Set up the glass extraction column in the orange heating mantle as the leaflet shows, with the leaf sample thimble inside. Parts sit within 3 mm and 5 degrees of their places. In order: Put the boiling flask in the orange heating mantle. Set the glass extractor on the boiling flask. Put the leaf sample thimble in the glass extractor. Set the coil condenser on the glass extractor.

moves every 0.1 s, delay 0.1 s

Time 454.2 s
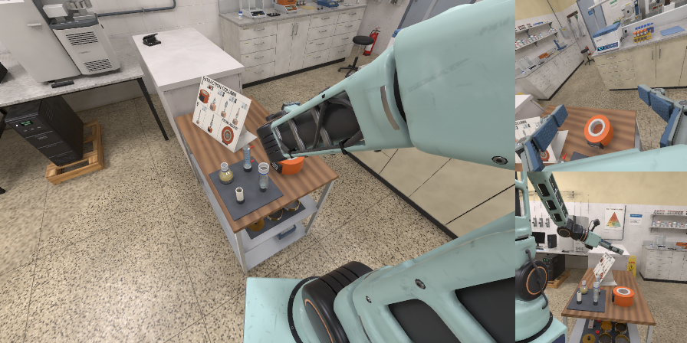C550 R545580370551536578581511442138e536499253

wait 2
R499502501500501502500
R498506502501502505500
R496510502501503508500
R492516502500505512500
R488523501500506516500
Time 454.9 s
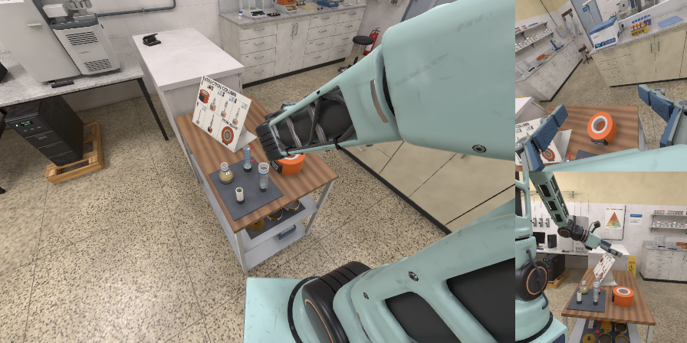C550 R544584371550540577577519439138e535499255

R483530499499507519500
R478535496497509523500
R473539494496510526500
R468540492496512528500
R462542490496515531500
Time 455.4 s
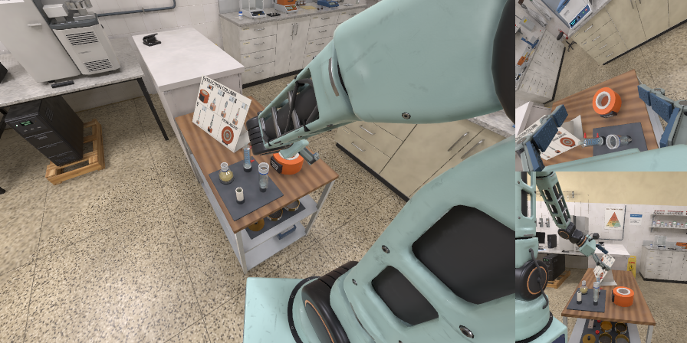C550 R532602369541562567552544427138e532499263

R456542490496517533500
R448541489495519535500e494503521
R441538488494521537500
R438533489493525539500
R431529491492528541500
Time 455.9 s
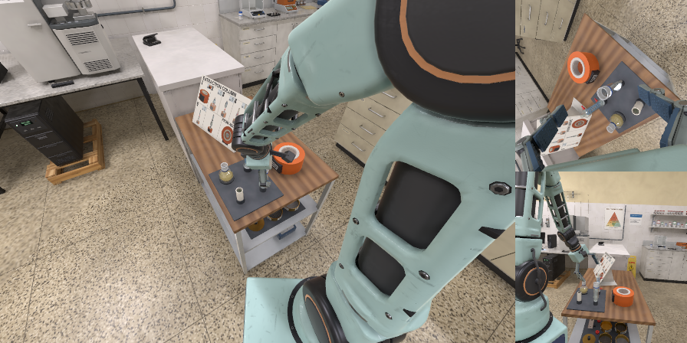C550 R505623363515586550488551415138e527501274

R428522494491530541500e496507527
R426515497490532541500e498508528
R427508502489535542500
R428501508487538542500
R433494514486540542500
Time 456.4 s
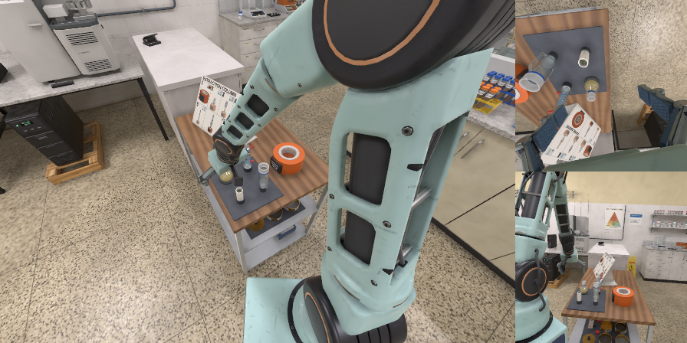C550 R466632362473588538417499444138e524505288

R441489520485541541500
R450486526484542541500
R460485532482543540500
R472486536482543538500
R482488538481545536500e507518528
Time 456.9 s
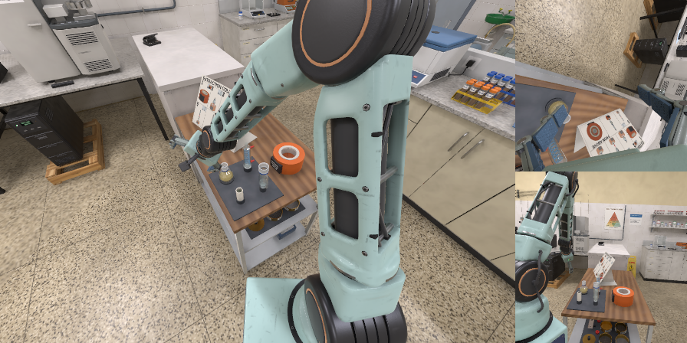C550 R438626376446569548433431525138e523512303

R493492537481544534500e508518527
R503497536481544532500e507518525
R511502532482542530500
R517508528482541528500
R521512523483540525500e506518520
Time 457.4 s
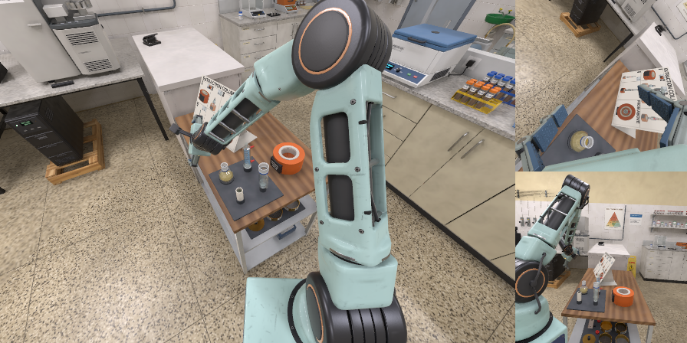C550 R438624394456560567522435573138e526521316

R523516517483538522500e506517518
R524519510484536519500e505516516
R524519505485533516500e505515514
R521519499486530514500e504513512
R520518496488527512500e503512510
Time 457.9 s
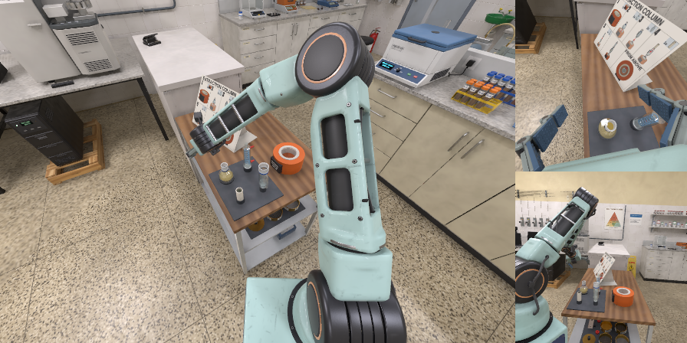C550 R451633400480569569584476548138e529530325

R517518493489524509500e503511509
R515516493490520507500e503509507
R511513493492516506500e503507506
R509510493493513505500e502506505
R506507495495510503500e501504503
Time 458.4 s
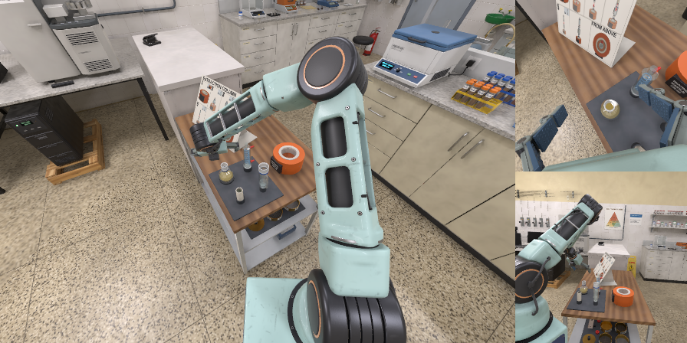C550 R459642397494579560599497514138e531535329

R504504497497506502500e501503502
hold
R501500499
hold
hold
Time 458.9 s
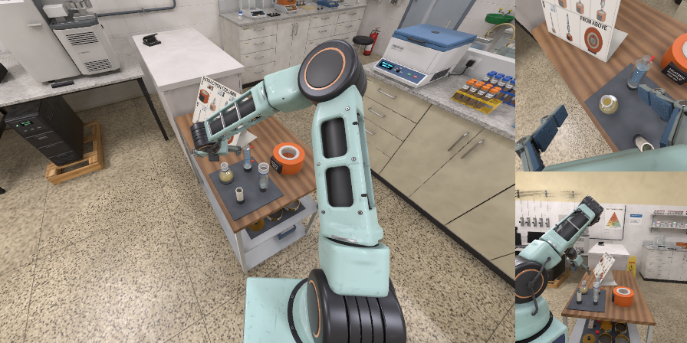C550 R460643395496582558600500506138e532537330

R501511502500500500474
R503523503500500500460
R503530503500500500460
R503529503500500500460
R501527502500500500460
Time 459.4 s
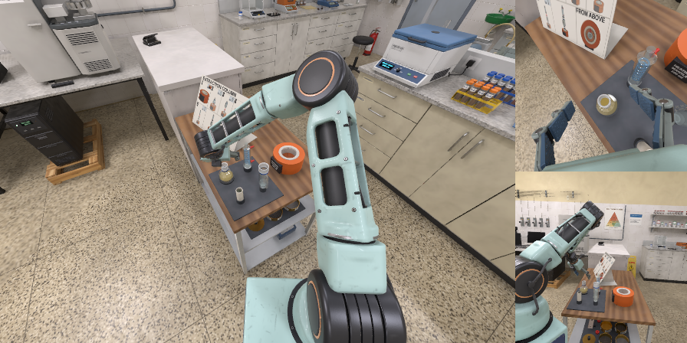C550 R462653396497582558600500506106e530541333

R500525502500500500460
R500521502500500500469
R501517502
R500510500
hold
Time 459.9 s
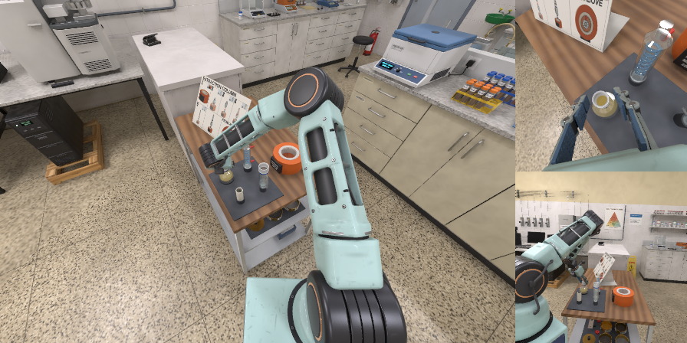C550 R462664398497582558600500506054e528549338

hold
R500500500500500500460
R500500500500500500460
R500500500500500500460
R500500500500500500464
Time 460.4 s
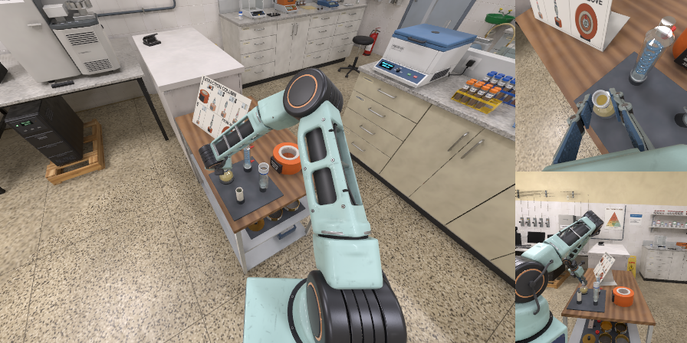C550 R462665397497582558600500506032e528550338

hold
hold
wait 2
R500486500
R500471500e508483491
R500457500e510475487
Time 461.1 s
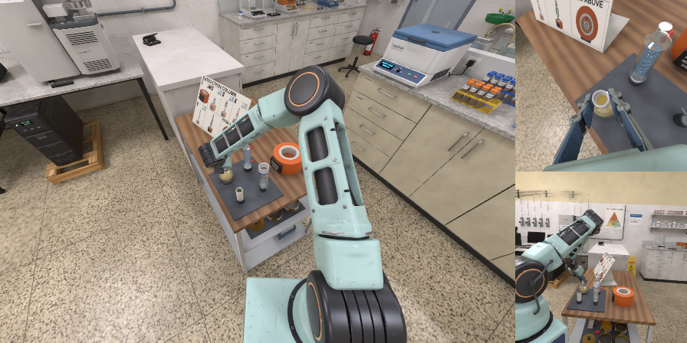C550 R462661397497582558600500506032e528548337

R500451501e510471483
R500446501e510470480
R501447500e510472480
R504448500e511474480
R510450501
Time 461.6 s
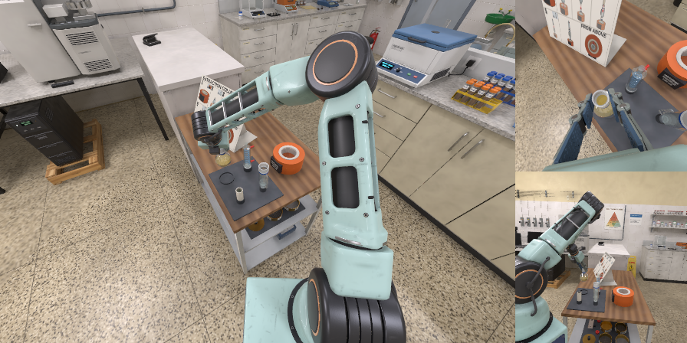C550 R462637397496582557600500506032e534533328

R523458501
R536469502
R546484502501499500500
R550496502e532488480
R552504504
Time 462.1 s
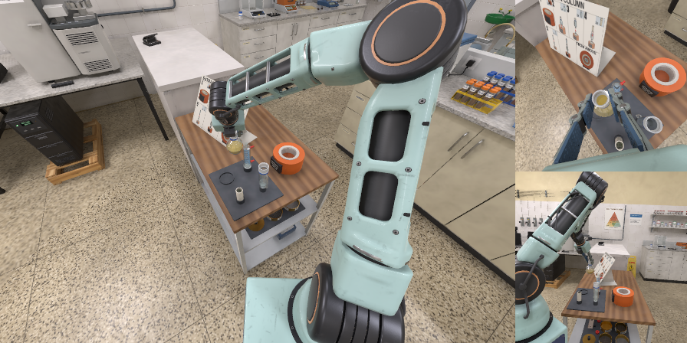C550 R479617398496581558600500507032e546521315

R552507506
R552508509500499499500
R551507513
R548507518e527508496
R547507522500500500500
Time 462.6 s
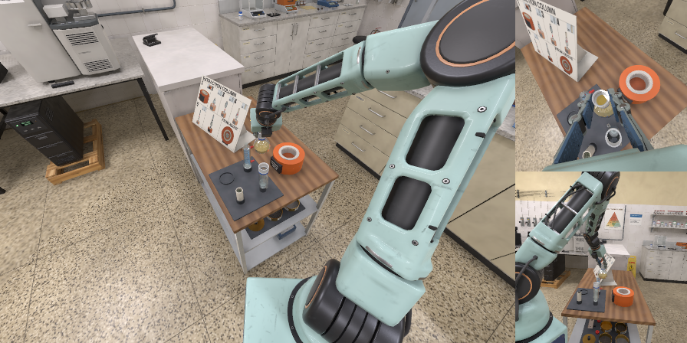C550 R505620402495581558600500508032e561519307

R546508525
R545508527501499500500
R542512528
R540517528
R534526524
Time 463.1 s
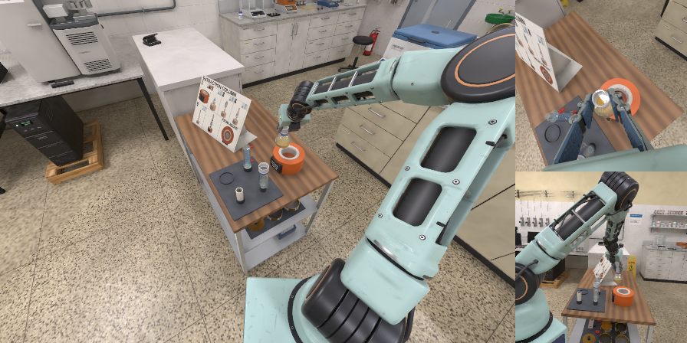C550 R531626417494581558600500510032e575527309

R526532518
R515531510e508520513
R505524503
R500513499
R498504499
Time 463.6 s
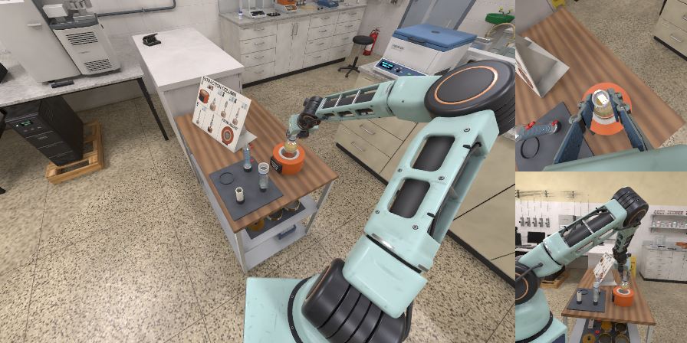C550 R541640424494581559600500509032e581539316

hold
R499500500500499500500
hold
hold
R499502500
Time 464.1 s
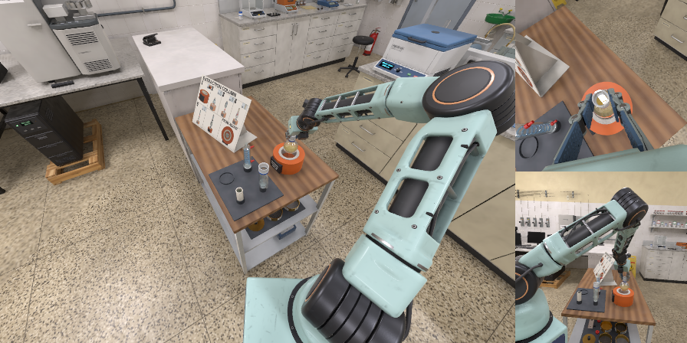C550 R541641424494581559599500510032e581539316

R497505500
R497510500
R499514500
R501516500
R500515500
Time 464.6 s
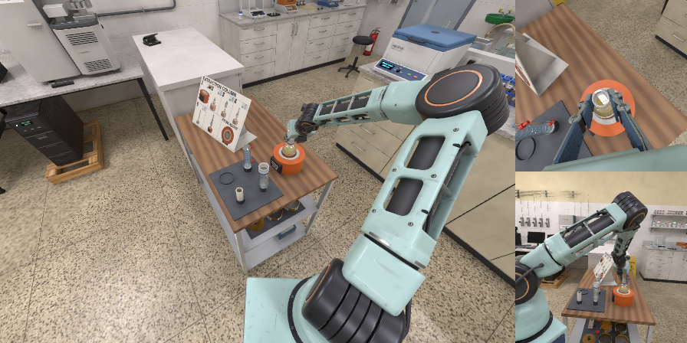C550 R540646424494581559599500510032e580541318

R500515499
R500514500
R500511500
R500508500
R500504499
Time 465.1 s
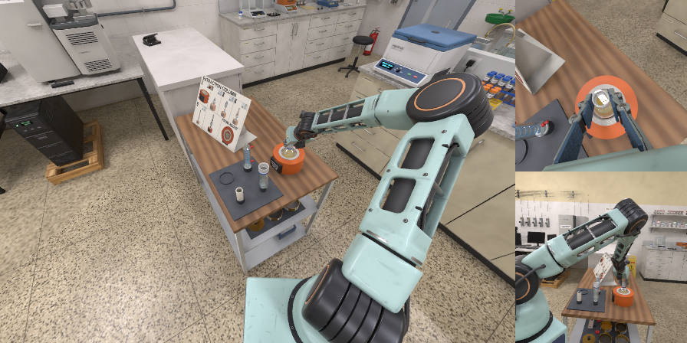C550 R540654424494581559599500510032e580545321

hold
hold
hold
R500502500499500500522
hold
hold
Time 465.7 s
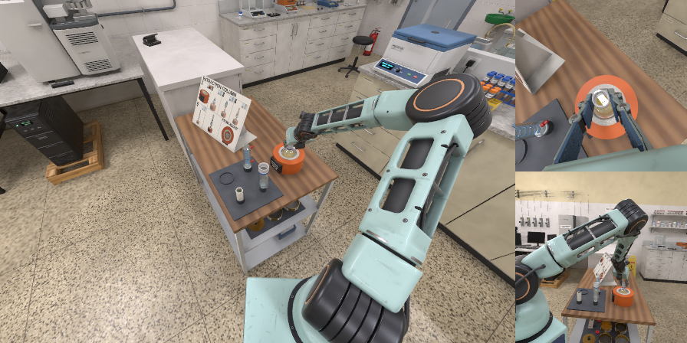C550 R540654424494580559599500510032e580546322

hold
hold
hold
R501492498
R501479494
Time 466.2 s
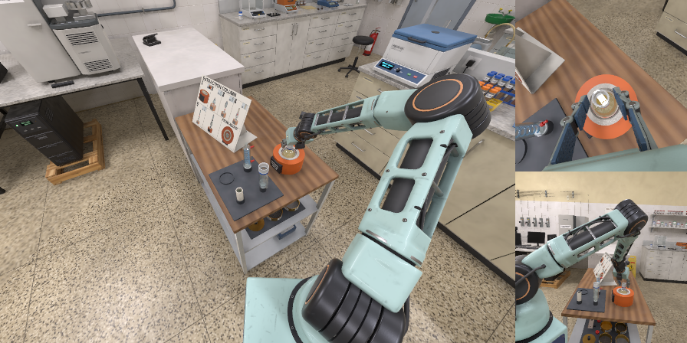C550 R540655424494581558599500510054e580546322

R496470487500501500503
R487469477500502500500
R477473468499503500507e490471480
R473480461498504500500
R470486458498504501505
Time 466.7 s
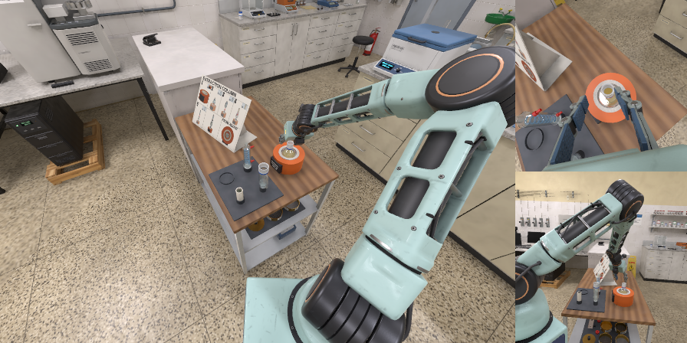C550 R535640414495581559600500508061e577533313

R469489457498504501500
R469491456498504500505e482478486
R468491455498504500500e481480486
R468493456498504500505e479482488
R468497458498504500500e478485492
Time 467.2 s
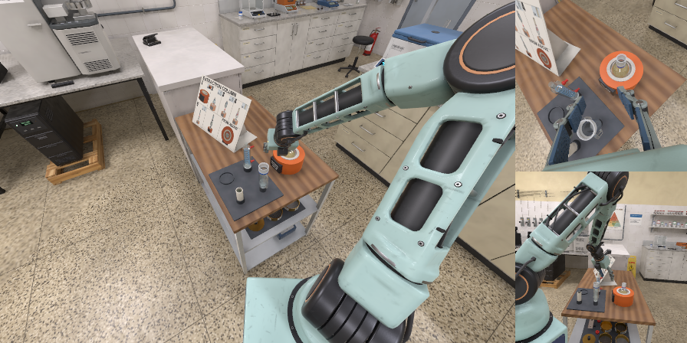C550 R520634393499582557600501501070e567520304

R473503467498503500500e483493500
R482512480499502500500
R490514492499501501500
hold
hold
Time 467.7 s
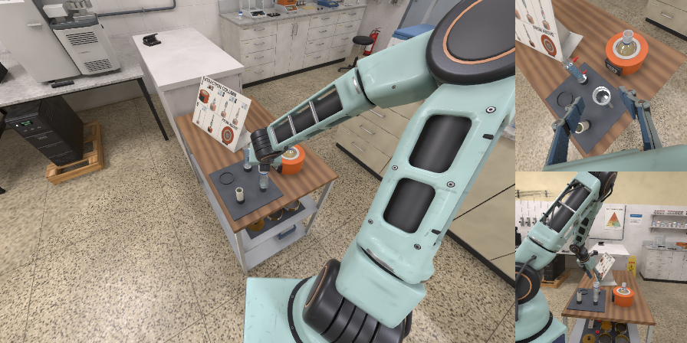C550 R506636376502583556600501495075e560517305

hold
R500511505500500500497
R500522509
R500524511500500500490
R501519508
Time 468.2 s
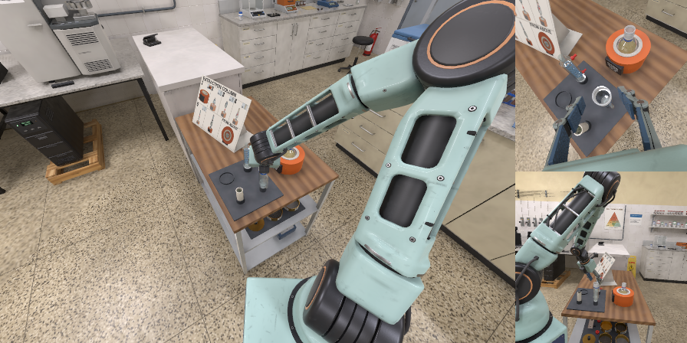C550 R506641378502583555600501495072e561521311

R501511504
hold
hold
R499500500500500500460
R500500500500500500460
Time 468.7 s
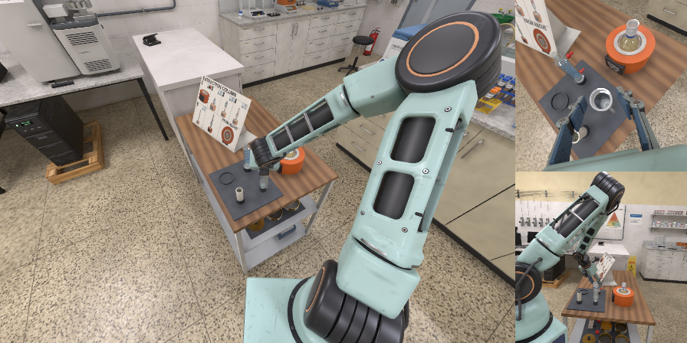C550 R507647381502583555600501495064e561526316

R500500500500500500460
R500500500500500500460
R500500500500500500490
R500500500500500500490
R500500500500500500490
hold
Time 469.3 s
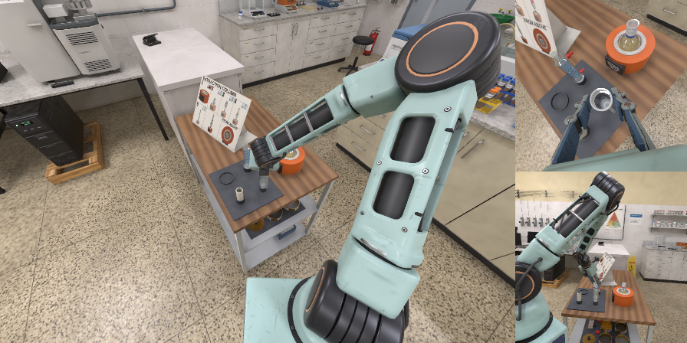C550 R507647381502583555600501495043e561526316

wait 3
R500487500
R500472500e498481479
R501459501e497474468
R503454504e497474464
R512459516e503482471
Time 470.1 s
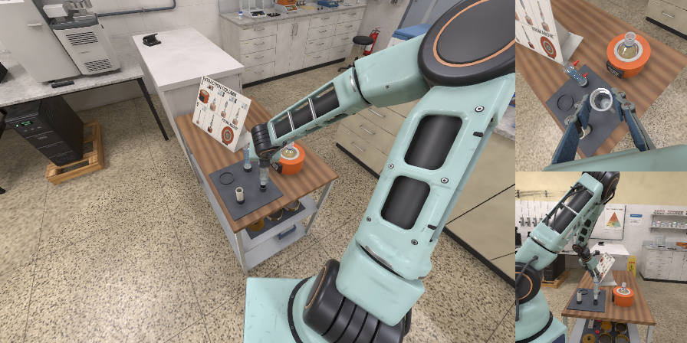C550 R507634381502584555600501495043e560519307

R522467529e511494484
R527475536501499500500e517504494
R529478538
R529479538501499500500
R529480538501499500500
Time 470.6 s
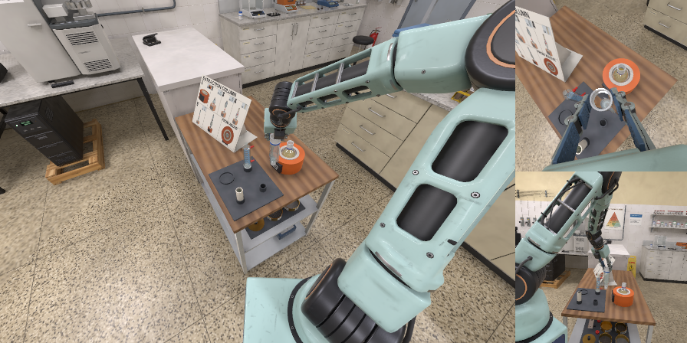C550 R518619395501584555600501496043e567516300

R530481538501499499500
R530482538501499499500
R529485537
R528488535501499500500
R520497526
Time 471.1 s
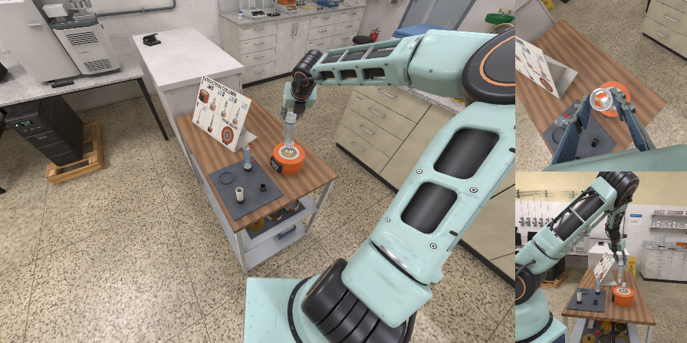C550 R534609416501584555600501498043e576525305

R513503516
R505504508
Re503503502
hold
hold
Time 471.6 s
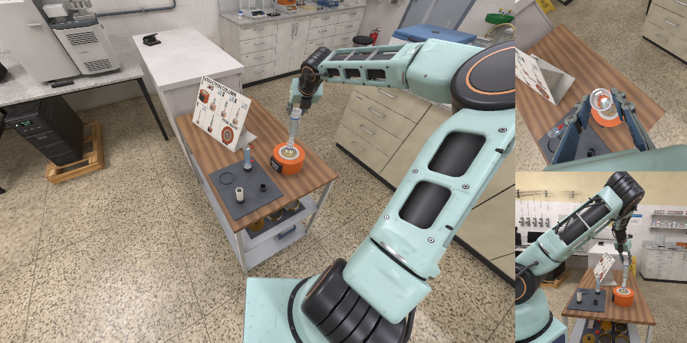C550 R540610424500583555600501499043e579531309

R500502499
R499505499
R499508500
R499509500
R500509500
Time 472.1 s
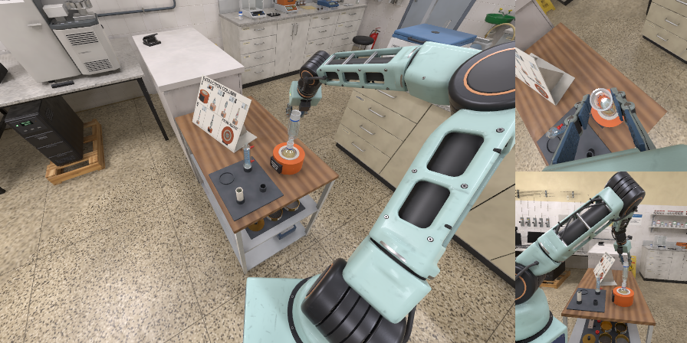C550 R540612424500583555600501499043e579531310

R500508499
R500509499
R500509500
R500508500
R501506500
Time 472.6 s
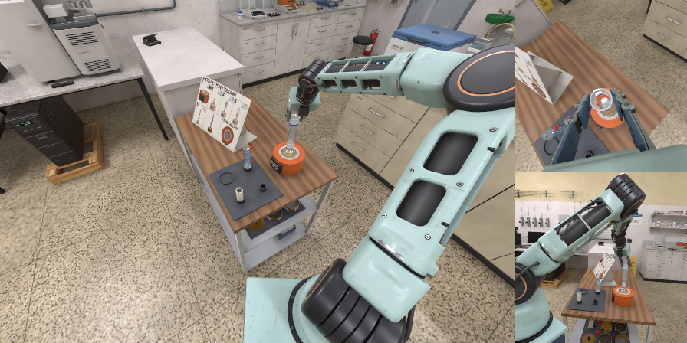C550 R540617424500583556600501499043e579532311

R501504499
R501502499
hold
hold
R501502500500500500521
hold
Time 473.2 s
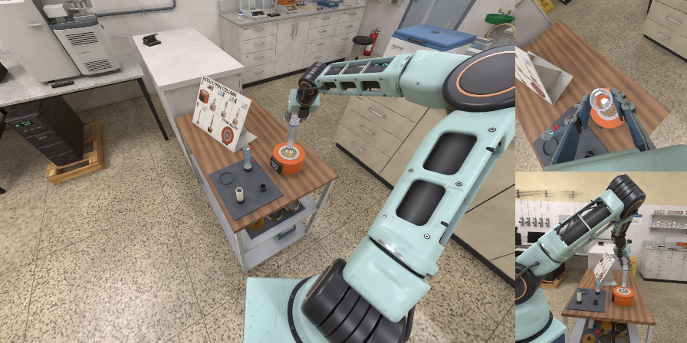C550 R540618424500583556600501499043e579533311

hold
hold
hold
hold
R499494497
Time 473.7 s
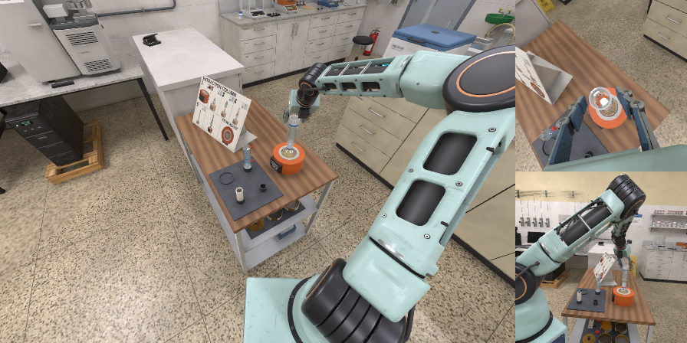C550 R540619424500583556600501499064e580533311

R497483491
R490474483
R478472475
R470478469
R465486465499501500500
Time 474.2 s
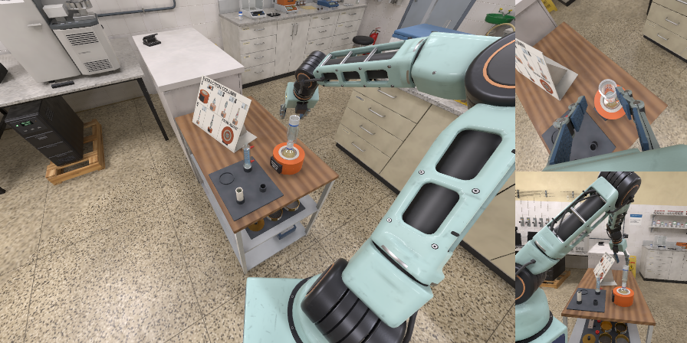C550 R535609417500583556600501499064e577526305

R465497464499503500500e479480485
R464508464499503500500e477483489
R466517465499504500500e475485493
R467521465499504500500e474488498
R467524466500504500500e475492502
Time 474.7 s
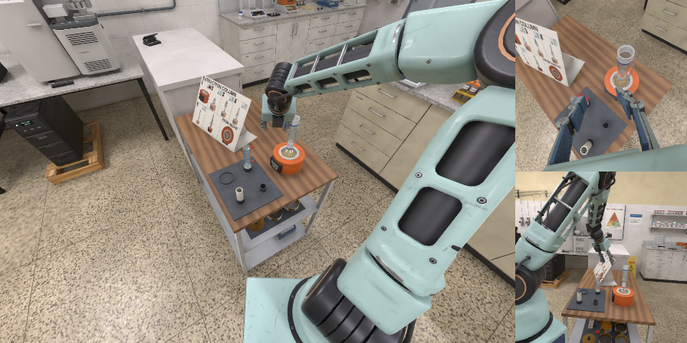C550 R515610396503583556600501493064e565514297

R469526468500505500500
R469528468499505501500
R469528469499504501500
R469529468499505500500
R470529468499505500500
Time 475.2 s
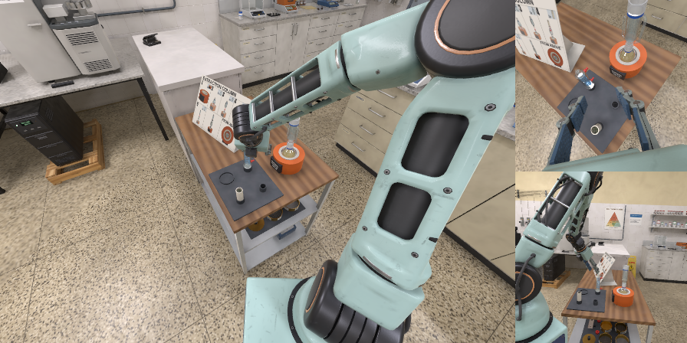C550 R498625379508583555599501484064e551512301

R470531469499504501500
R471532471500504501500
R474536474500504500500e473525534
R478539480499504500500
R486536489
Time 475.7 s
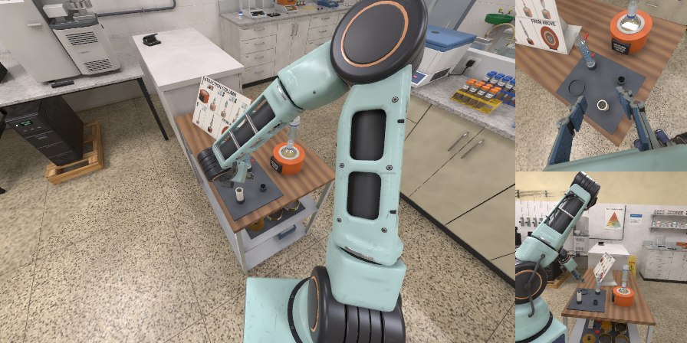C550 R483643363513583554597501476064e537521316

R493529496
R498519500
R500509501
hold
R500500499500501500500
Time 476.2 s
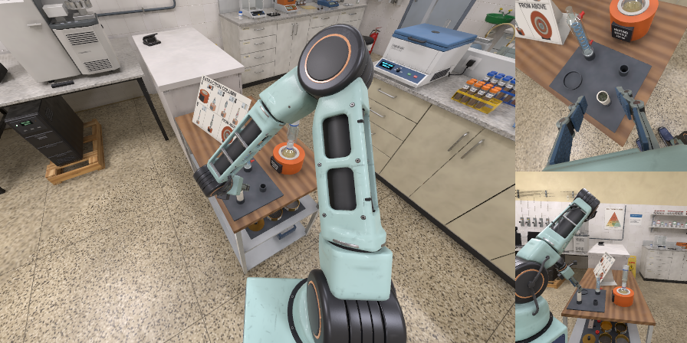C550 R480654362513583554597501475064e530531326

hold
R500500500500500500500
R501505502500500500495
R501516506
R501523509500500500489
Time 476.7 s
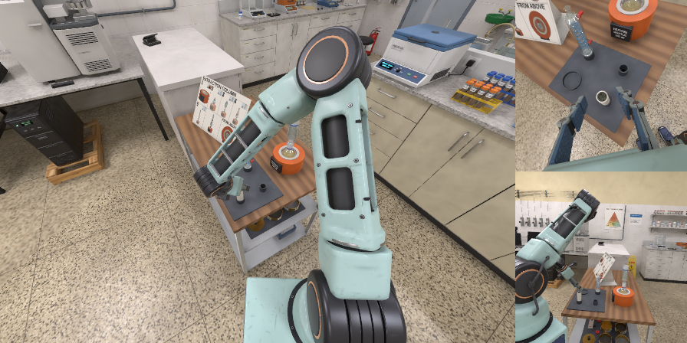C550 R480656362514583554597501474060e529531326

R502522509
R502515505
R501507502
hold
hold
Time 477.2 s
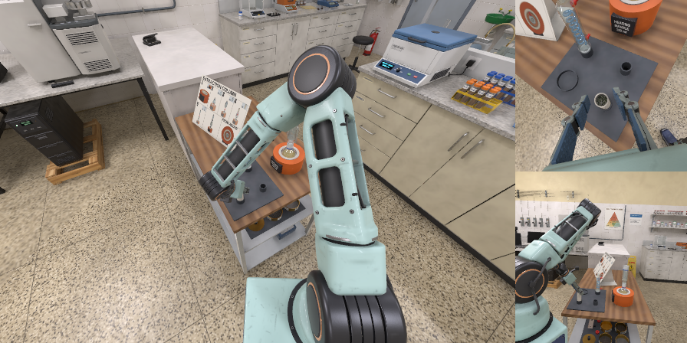C550 R481664365514583554597501474051e528539331

R500500500500500500460
R499500500500500500460
R499500500500500500460
R500500500500499500460
R500500500500500500466
hold
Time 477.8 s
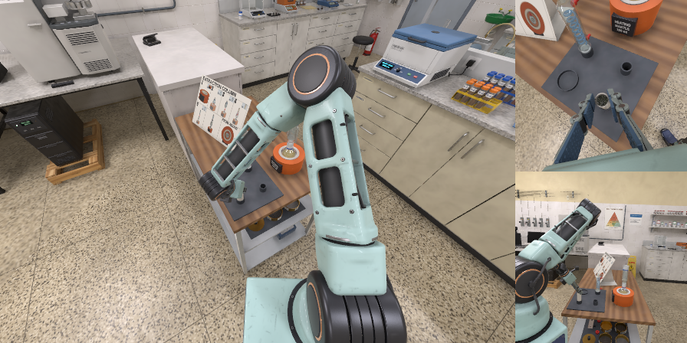C550 R481664365514583554597501474029e528539331

hold
hold
R500486500e506490494
R500471500e512479486
R502459500
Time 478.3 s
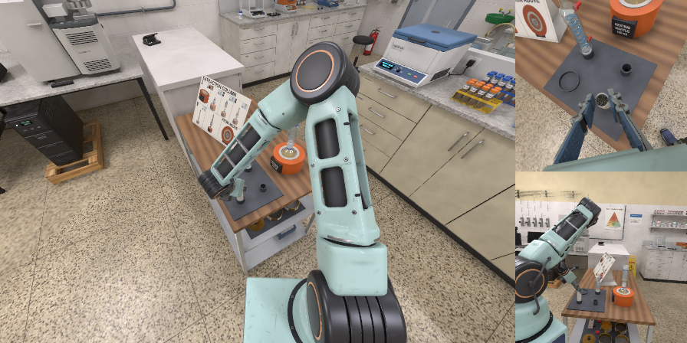C550 R481660365514583554597501474028e529537330

R504455503500500500500
R512455512
R521461521
R527465528500499500500e528480475
R529467529e527485478
